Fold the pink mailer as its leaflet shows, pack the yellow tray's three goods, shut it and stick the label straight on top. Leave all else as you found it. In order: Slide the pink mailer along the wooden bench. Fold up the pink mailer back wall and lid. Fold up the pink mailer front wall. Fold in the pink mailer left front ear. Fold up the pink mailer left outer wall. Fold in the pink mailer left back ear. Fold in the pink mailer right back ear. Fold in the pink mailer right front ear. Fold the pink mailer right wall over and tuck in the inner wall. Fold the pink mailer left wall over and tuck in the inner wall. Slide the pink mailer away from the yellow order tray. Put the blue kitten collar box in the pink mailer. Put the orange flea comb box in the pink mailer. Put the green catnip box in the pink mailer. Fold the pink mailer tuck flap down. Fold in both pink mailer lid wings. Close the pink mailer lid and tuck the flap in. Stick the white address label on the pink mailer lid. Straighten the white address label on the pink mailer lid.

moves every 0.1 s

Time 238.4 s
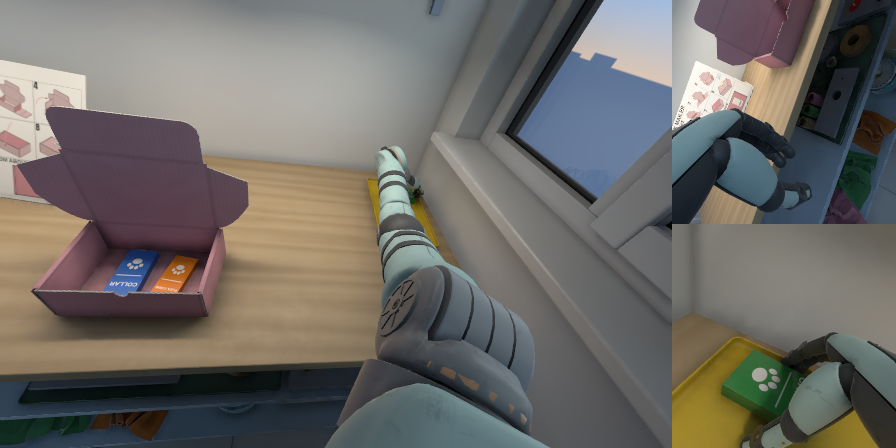C542 R575625437503590544600496500074t513496604i518582605m503582605e545588343 L356591215476597507475501403028t512480605i518440605m504440605e408520144 E441537

hold
Rt500503500i500497500m500497500
Rt500505500i500495500m500495500
Rt500505500i500495500
Rt500505500i500495500m500495500
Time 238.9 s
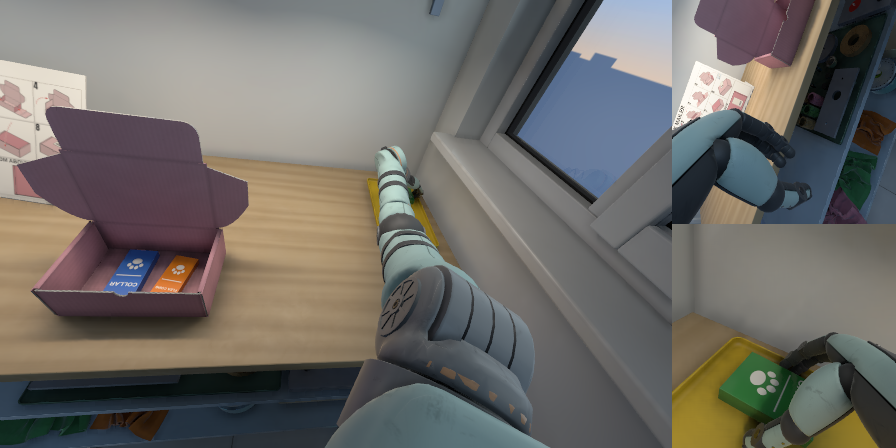C542 R575625437503590544600496500065t513500605i518577605m503579605e544588343 L356591215476597507475501403028t512480605i518440605m504440605e408520144 E441537

Rt500505500i500495500m500495500
Rt500505500i500495500m500495500
Rt500505500i500495500m500495500
Rt500505500i500495500m500495500
Rt500504500i500495500m500495500
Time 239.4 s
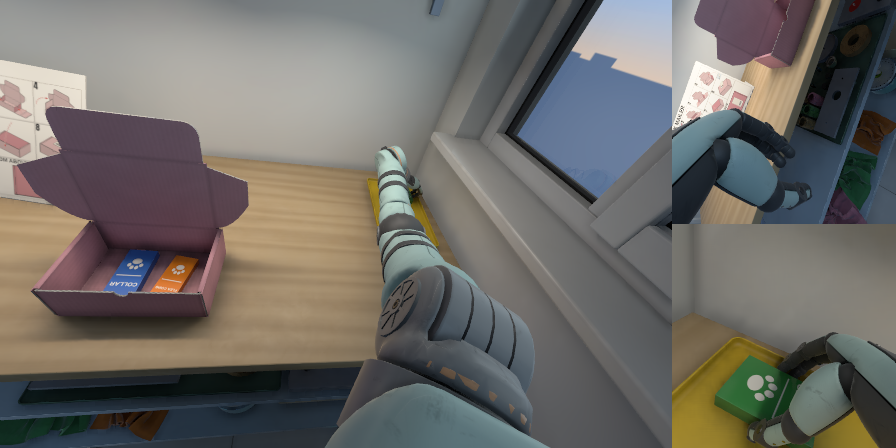C542 R575625437504590544600496500054t513506605i518572605m504573605e545588343 L356591215476597507475501403028t512480605i518440605m504440605e408520144 E441537

Rt500499500i499500500m500495500
Rm500495500
Rt500502500i500498500m500499500
Rt500510500i500494500m500499500
Rt501517499i500491499m500498499
Rt501518498i500490499m500496499
Ri500489499m500495499
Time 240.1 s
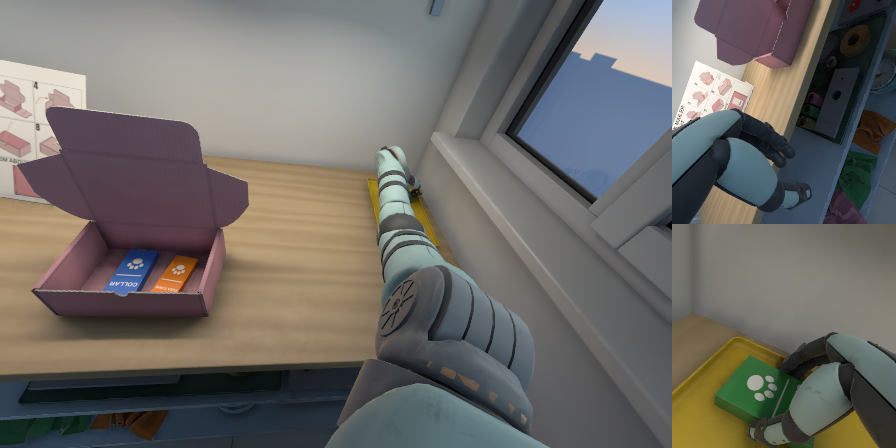C542 R575625437503590544600496500050t513508605i518570605m504571605e545588343 L356591215476597507475501403028t512480605i518440605m504440605e408520144 E441537

Rm500494499
R500494499
R500488498
R500478498500499500500
R499470497500498499500e503499500
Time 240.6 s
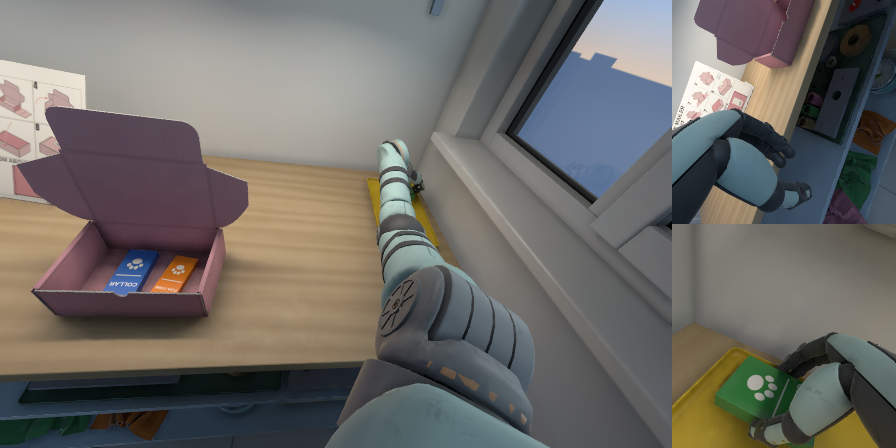C542 R574619437503590544600496501049t513508604i518570605m504570605e545588343 L356590215476597507475501403028t512480605i518440605m504440605e408520144 E441537

R495473495499494497500
R491482492498489494500
R488489489497486493500
R487491488497485492500
R487491488497484492500
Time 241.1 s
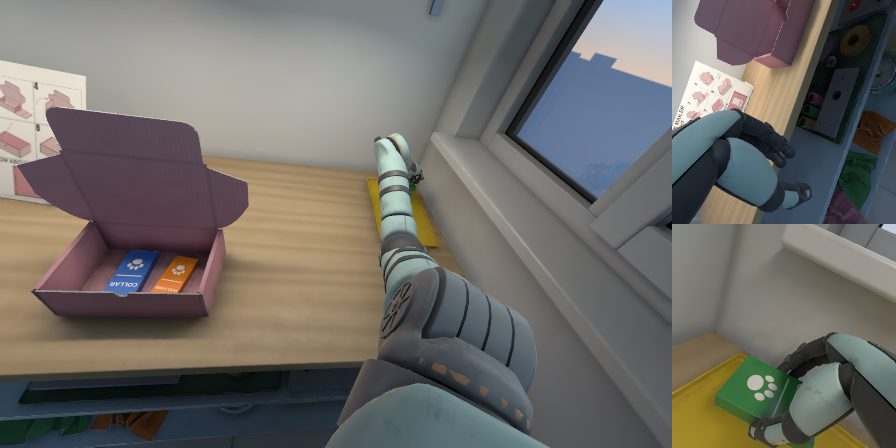C542 R568611432505591541595484525049t513508604i518570605m504570605e547597337 L356591215476597507475501403028t512480605i518440605m504440605e408520144 E441537

R487492488497484492500
R487492488496484491500
R487492488496484491500
R487492489497484492500e514508489
R487492489497484492500
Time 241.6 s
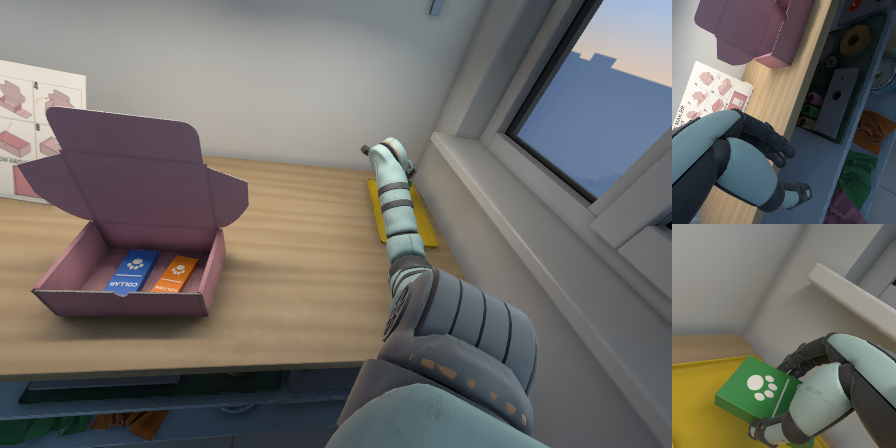C542 R562608426508592537581472551049t513508604i518570605m504570605e553603330 L356591215476597507475501403028t512480605i518440605m504440605e408520144 E441537

R487492488497484492500
R487492488496484492500
R487492488496484492500
R487492488497484492500
R487492488497484492500
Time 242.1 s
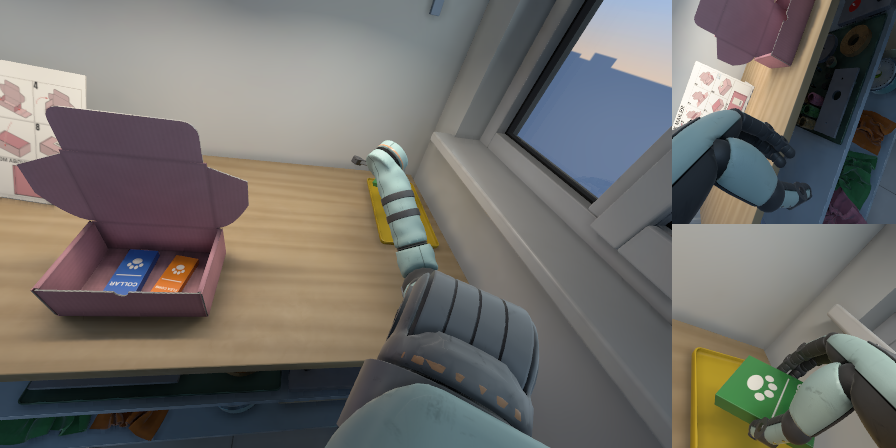C542 R553604419513593534553464577049t513508604i518570605m504570605e560606325 L356590215476597507475501403028t512480605i518440605m504440605e408520144 E441537

R487492488496484492500e515497495
R487492489496484492500e515495496
R487492489497484492500e513495496
R487492488497484492500e512495496
R487492488496484492500e512494497
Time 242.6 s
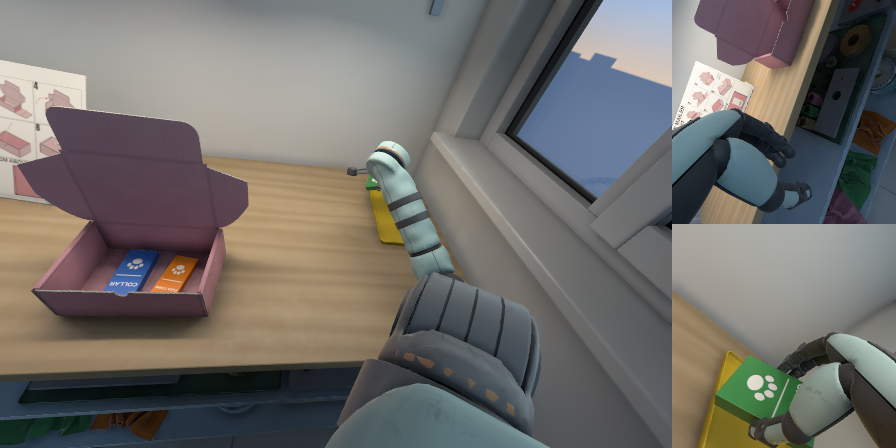C542 R547601414518593533524463590049t513508604i518570605m504570605e568604322 L356591215476597507475501403028t512480605i518440605m504440605e408520144 E441537

R486492488496484492500e511493499
R486492487497484492500e511493499
R485492485497484492500e510493499
R482492484496484492500e508492500
R480493481496484492500e507493501
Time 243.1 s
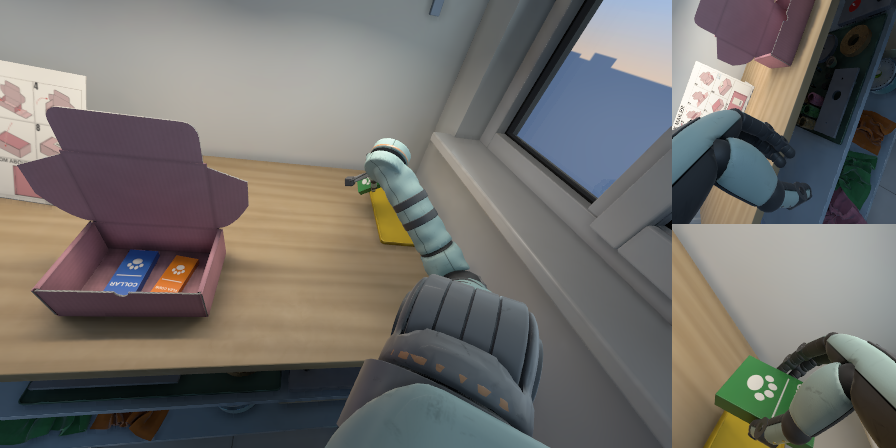C542 R537597405523591534486469594049t513508604i518570605m504570605e574600321 L356591215476597507475501403028t512480605i518440605m504440605e407520144 E441537

R479493479497484492500e506494501
R476493477497484492500e504493503
R474492475496484492500
R473493473496484492500
R472493473496484492500
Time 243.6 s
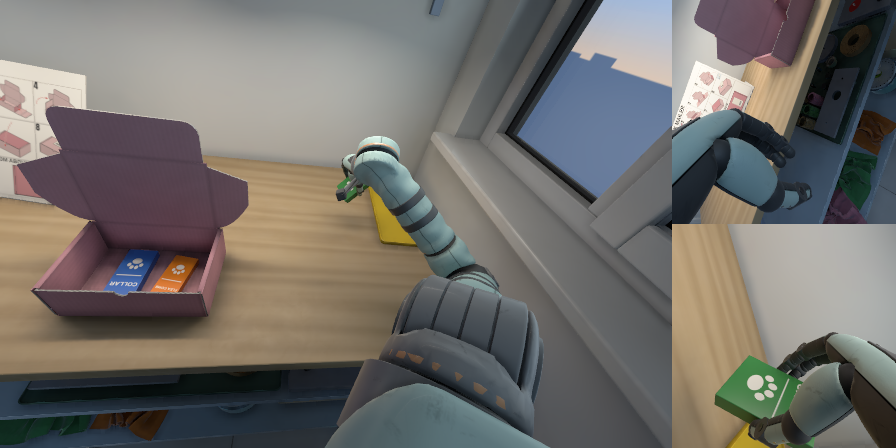C542 R523594392528589536453480586049t513508604i518570605m504570605e577596323 L356590215476597507475501403028t512480605i518440605m504440605e408520144 E441537

R473493473496485492500
R473493473496484492500
R472493473496484492500
R472493473496484492500
R472493474496484492500
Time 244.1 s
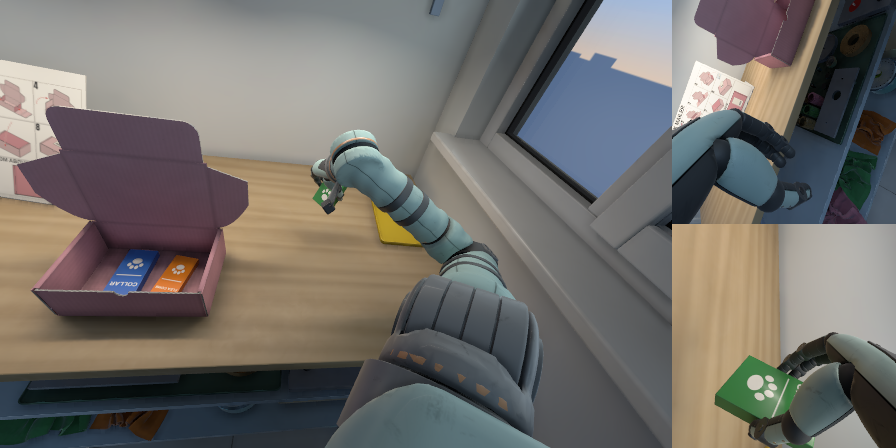C542 R507591377531586539427495568049t513508604i518570605m504570605e575588329 L356590215476597507475501403028t512480605i518440605m504440605e408520144 E441537

R472493474496484492500
R472492473496484493500e487479519
R472493472496484493500e485478519
R472494470496485494500e483476519
R471495468496486497500
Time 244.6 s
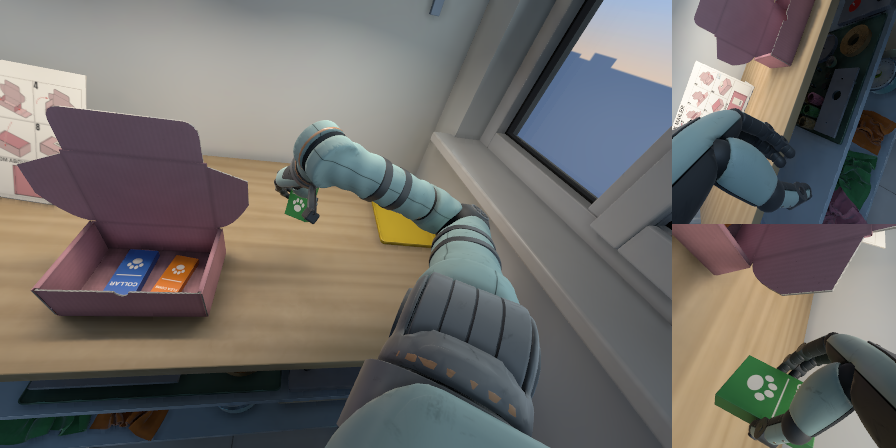C542 R493589363531585543412509546049t513508604i518570605m504570605e569576339 L356591215476597507475501403028t512480605i518440605m504440605e408520144 E441537

R469497466496487499500
R468498463496487501500e475483515
R467499462495488504500e471493513
R465500462494489505500e466501512
R461502467493490506500e460510510
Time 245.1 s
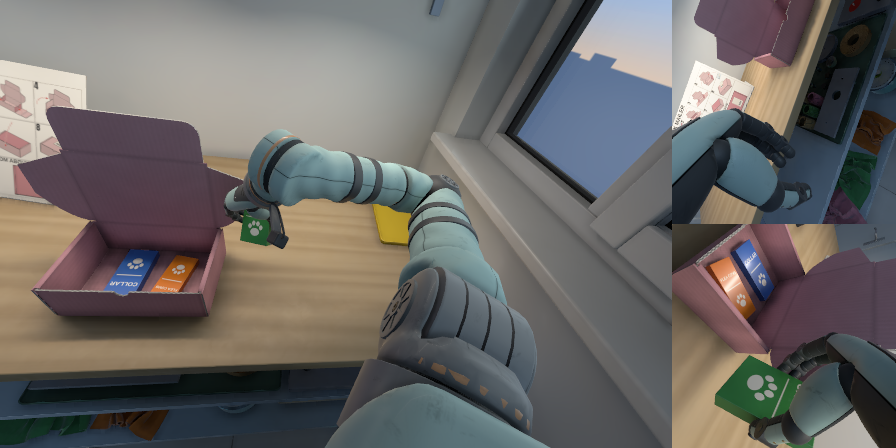C542 R475590343520588543403511523049t513508604i518570605m504570605e554568347 L356591215476597507475501403028t512480605i518440605m504440605e408520144 E441537

R458503473492491506500e457519507
R454504480491491506500e454527502
R450504486490491505500e453530497
R448505491490492505500e454529492
R447506495490492505500e455528489
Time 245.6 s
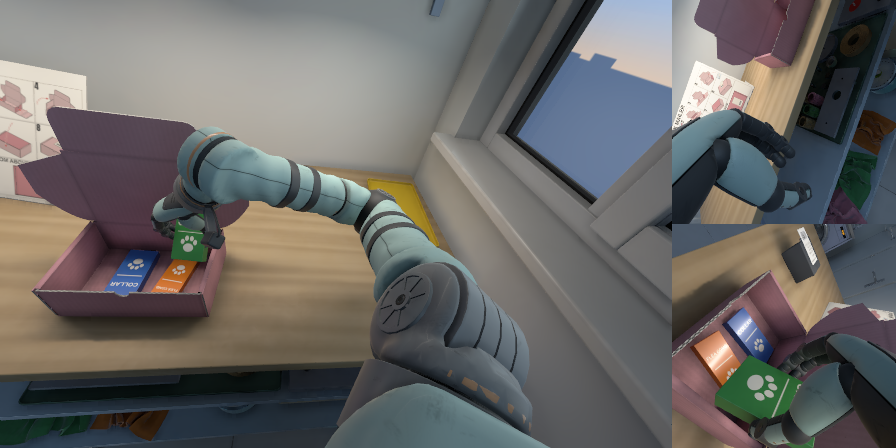C542 R446594332506596528400505503049t513508604i518570605m504570605e530580348 L356591215476597507475501403028t512480605i518440605m504440605e408520144 E441537

R446506497490492505500e456525486
R446506497489493505500e456521484
R446506497489493505500
R450507497491493505500
R469503498495496504500
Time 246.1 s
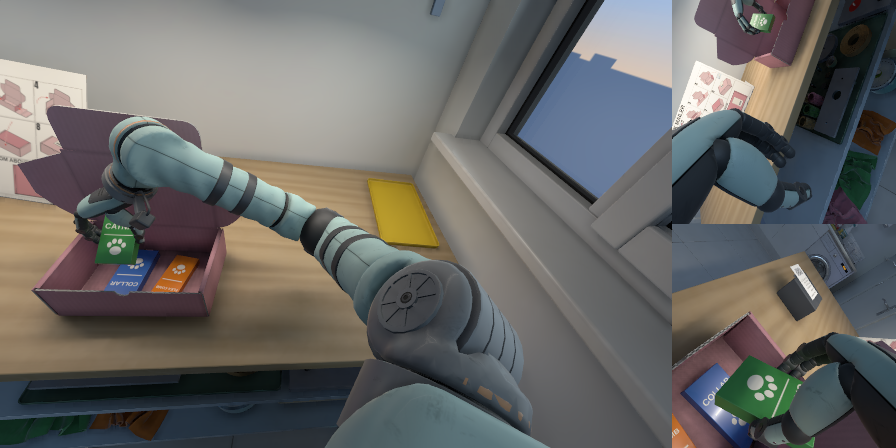C542 R419598330497600509401498489049t513508604i518570605m504570605e508589339 L356591215476597507475501403028t512480605i518440605m504440605e408520144 E441537

hold
R499497500
R501498500
hold
hold
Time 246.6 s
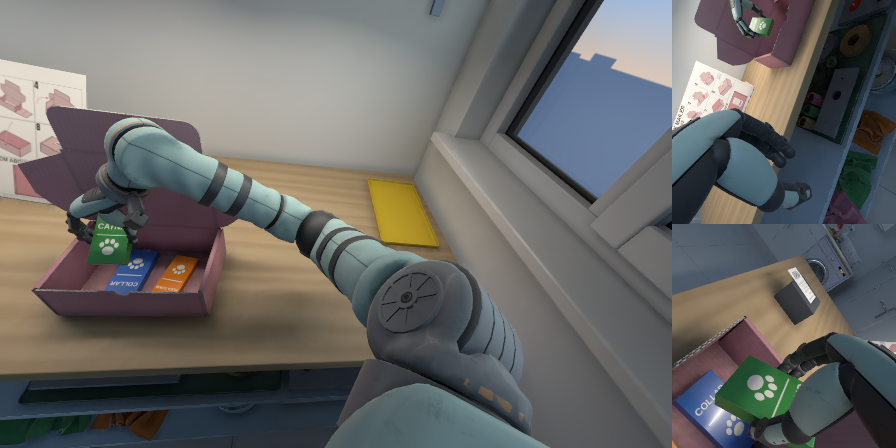C542 R417598330496600509401497489049t513508604i518570605m504570605e506590338 L356591215476597507475501403028t512480605i518440605m504440605e408520144 E441537

R500499501
hold
R501498501
hold
hold
hold
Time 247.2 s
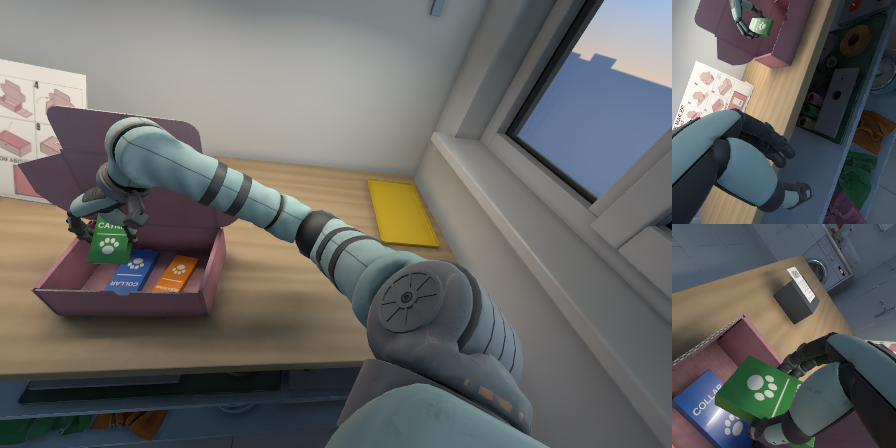C542 R417598330496600509401497489049t513508604i518570605m504570605e506590338 L356591215476597507475501403028t512480605i518440605m504440605e408520144 E441537

R502508499495504500500
R502518498490509500500
R502522499489511500500
R502522499489511501500
R501522500488510501500
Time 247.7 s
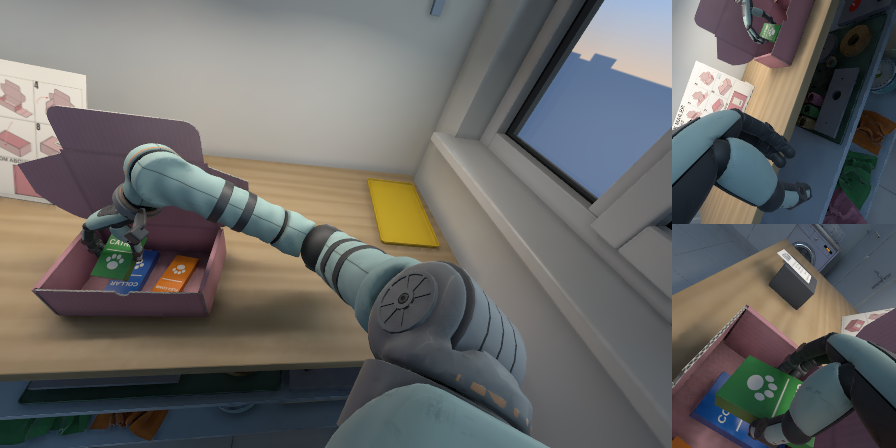C542 R417608329496600494400496505049t513508604i518570605m504570605e509596336 L356591215476597507475501403028t512480605i518440605m504440605e408520144 E441537

R501521501488509501500e505517489
R502520501490507502500
R502518500492505502500
R501515501496504501500
R501511500t500512499i499492499m500496500
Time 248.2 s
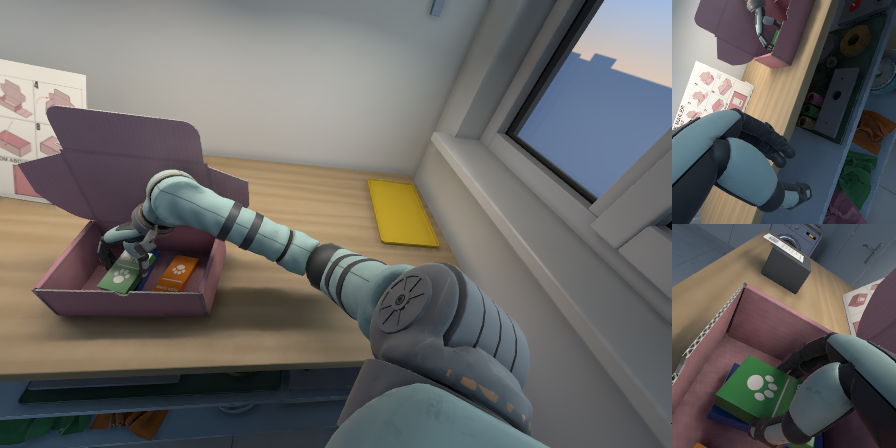C542 R417620329492597477402496518049t513508604i518570605m504570605e513603331 L356591215476597507475501403028t512480605i518440605m504440605e408520144 E441537

R501506500500500500500t500504500i500497500m500499500
Rt500499500i500501500m500501500
Rt500499500i500501500m500501500
Rt500499500i500502500m500502500
Rt500498500i500502500m500502500
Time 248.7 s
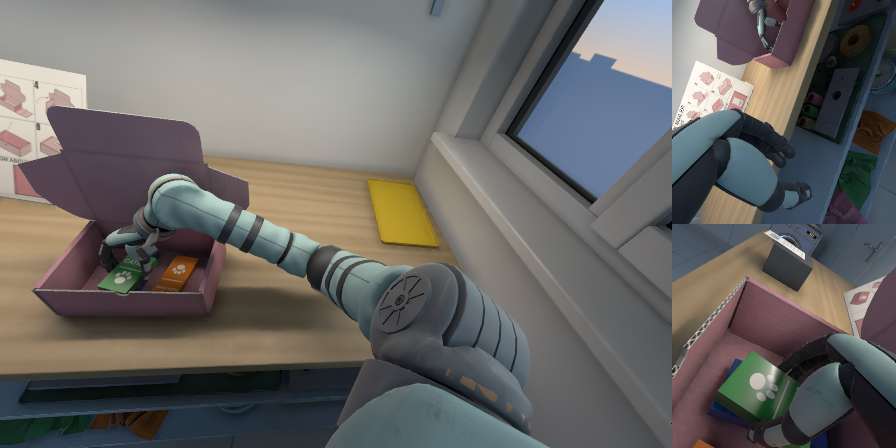C542 R417621329492597477402496518054t513506604i518572605m504572605e513604330 L356591215476597507475501403028t512480605i518440605m504440605e408520144 E441537

Rt500495500i500506500m500506500
Rt500492500i500509500m500508500
Ri500507500
Rt500496500
hold
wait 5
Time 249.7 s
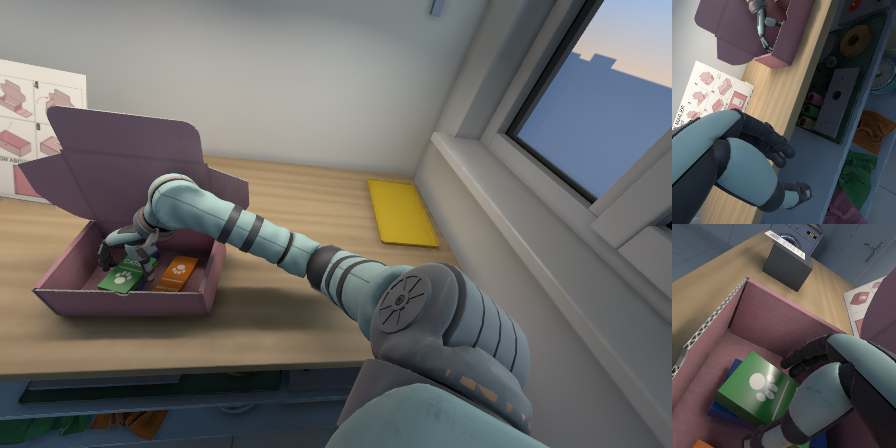C542 R417621329492597477402496518070t513498604i518580605m504580605e513604331 L356591215476597507475501403028t512480605i518440605m504440605e408520144 E441537

R501496499501500500500
R501482498507500498500
R501466497514500497500
R500457497516500497500
R501456496515500497500e481476510
